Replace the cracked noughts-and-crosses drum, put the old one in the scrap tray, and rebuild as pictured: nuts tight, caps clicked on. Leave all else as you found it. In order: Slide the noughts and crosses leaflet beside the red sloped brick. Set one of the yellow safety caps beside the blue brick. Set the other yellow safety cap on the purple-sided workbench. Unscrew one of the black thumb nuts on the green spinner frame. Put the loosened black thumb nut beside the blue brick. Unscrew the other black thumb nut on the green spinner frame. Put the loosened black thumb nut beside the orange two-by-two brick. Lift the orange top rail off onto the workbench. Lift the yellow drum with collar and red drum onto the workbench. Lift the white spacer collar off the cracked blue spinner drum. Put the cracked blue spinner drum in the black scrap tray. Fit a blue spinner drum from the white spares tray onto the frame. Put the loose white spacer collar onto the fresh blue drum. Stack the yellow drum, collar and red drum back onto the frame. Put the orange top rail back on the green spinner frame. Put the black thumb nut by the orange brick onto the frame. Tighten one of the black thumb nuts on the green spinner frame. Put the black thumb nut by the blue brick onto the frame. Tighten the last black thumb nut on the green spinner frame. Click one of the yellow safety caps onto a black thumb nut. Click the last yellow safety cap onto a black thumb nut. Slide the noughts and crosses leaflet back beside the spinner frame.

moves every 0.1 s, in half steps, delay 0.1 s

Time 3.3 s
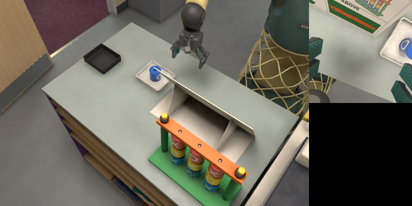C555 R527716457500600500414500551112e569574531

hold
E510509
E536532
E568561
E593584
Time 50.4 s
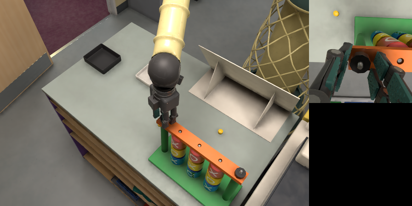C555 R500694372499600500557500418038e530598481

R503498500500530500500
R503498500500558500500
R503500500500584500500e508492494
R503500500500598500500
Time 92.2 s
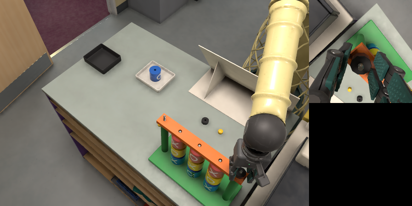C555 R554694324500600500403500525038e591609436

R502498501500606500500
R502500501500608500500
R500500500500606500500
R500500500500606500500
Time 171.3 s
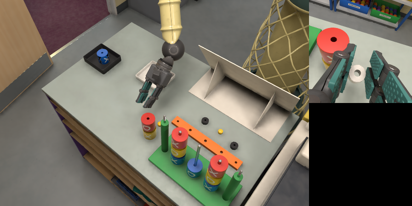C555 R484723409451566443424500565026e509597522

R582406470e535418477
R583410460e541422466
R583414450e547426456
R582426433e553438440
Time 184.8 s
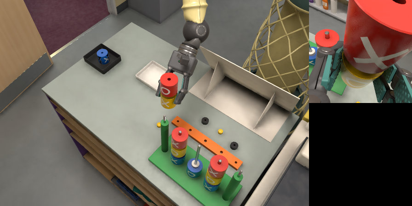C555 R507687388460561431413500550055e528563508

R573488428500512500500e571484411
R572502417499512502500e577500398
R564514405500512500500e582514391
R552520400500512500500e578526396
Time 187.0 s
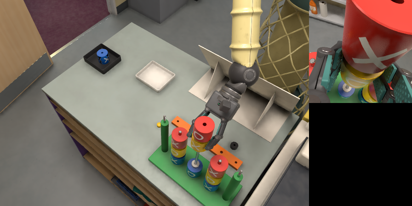C555 R528691350448561441424499566055e561567465

R500512500
R500508500
R500506500
R500504500
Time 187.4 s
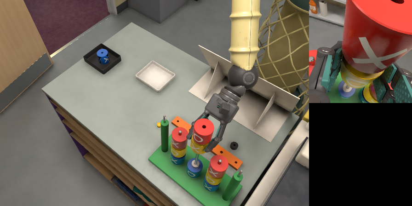C555 R528693349448561441424499565055e560569464

hold
hold
hold
R502510501
R502526501
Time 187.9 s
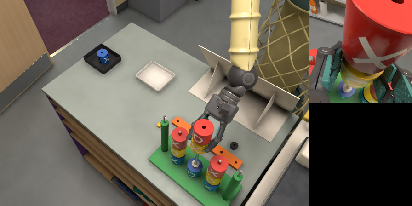C555 R528694349448561441424499565055e560570464

R500548500
R500564500
R502574501e483562483
R502576501e482564485
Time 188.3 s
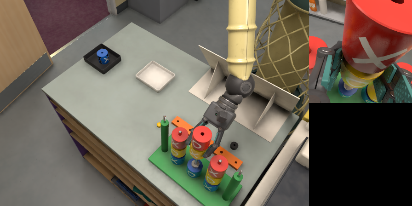C555 R528706349448561441424499566055e558577462

R500576500e486566483
R500572500e490562484
R502562501e492554488
R502546501e495542491
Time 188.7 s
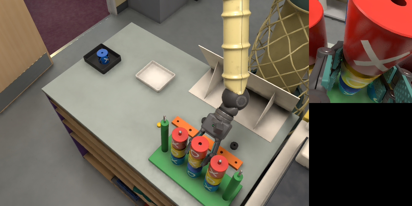C555 R528722349448561441425499566055e556591458

R502530501e497528495
R502518501500500500510
R502510501500502500508
hold
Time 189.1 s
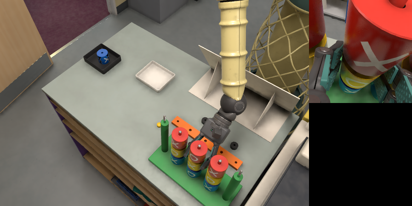C555 R528728350448561441425499566063e555598457

hold
hold
hold
R511496512
R524494528
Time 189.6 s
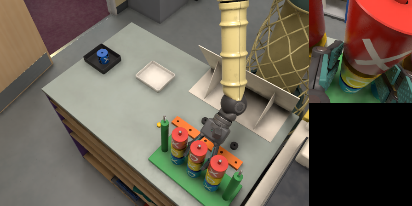C555 R528728350447561441425499566063e555598456

R534492541500498500500
R540492549503494497495
R535498552512478492500
R526506553521458487500
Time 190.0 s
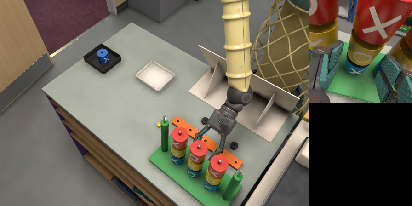C555 R536727359451563440422499563058e553593459

R516512552531440484500e458458551
R513516553540428483500e475462536
R510522547543422489500
R510528542546420494500
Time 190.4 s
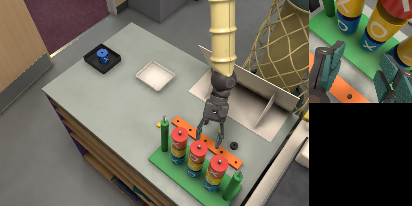C555 R540730370486581443402498522058e547584468

R508532538550418502500
R507538535549418510500
R504544532548418517500
R500546528543420523500
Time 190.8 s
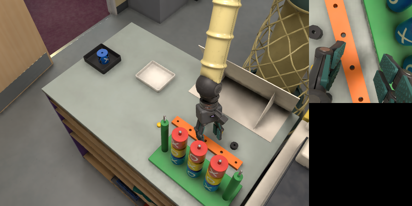C555 R542738378509596474408498462058e559583458

R499540520535432524500
R503528513523452519500
R502514507514472511500
hold
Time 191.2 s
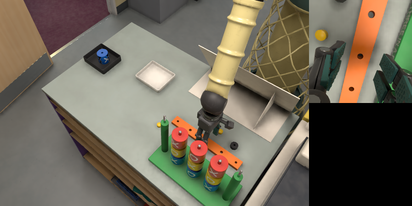C555 R542745382501600499433500426058e574591447

hold
hold
hold
hold
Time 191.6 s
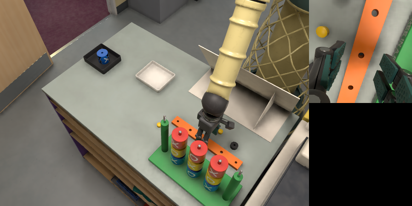C555 R542746382500600500434500425058e576592445

R500512500
R500524500499500502500
R500536500
R501540498
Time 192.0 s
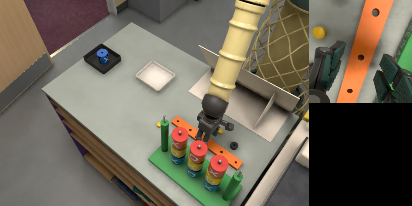C555 R542749382500600500434499424058e576594445

R501536498
R500528500
R500514500
hold
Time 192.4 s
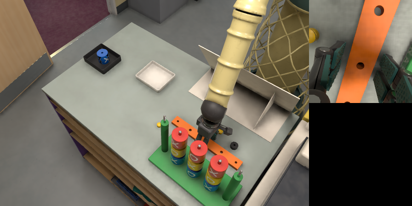C555 R542756382500600500434500424058e575601444

hold
R502500501500500500460
R502500501500500500460
R500500500500500500460
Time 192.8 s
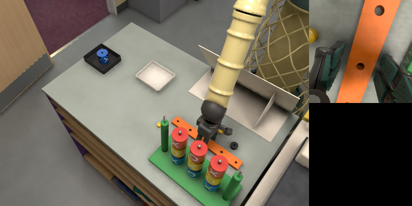C555 R542756382499600500434499424053e575601444

R500500500500500500460
R500500500500500500490
R500500500500500500490
R500500500500500500490
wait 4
R500482500
